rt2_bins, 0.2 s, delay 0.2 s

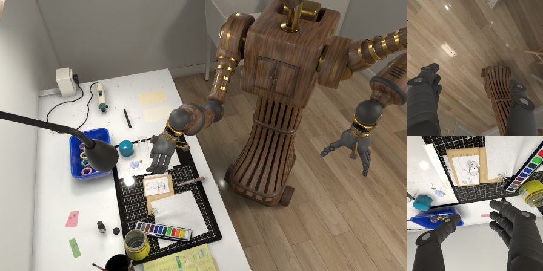R 710 -273 189, 33 -36 -87, 77 64 2, 55, tips 0 -38 145, 23 35 147, 0 35 147, -23 35 147. L 435 371 271, 0 0 -100, 0 -100 0, 126, tips 0 76 145, 23 -74 147, 0 -74 147, -23 -74 147. Camera 1333 265 1186, -61 -32 -73, -46 89 0

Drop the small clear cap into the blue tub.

0 129 131 129 128 128 132 143 128 128 128 128 128 128 128 128 128 128 128 128 128 127 128 128 128 128 0 128 128 128 128 128 128 128 128 128 128 128 128
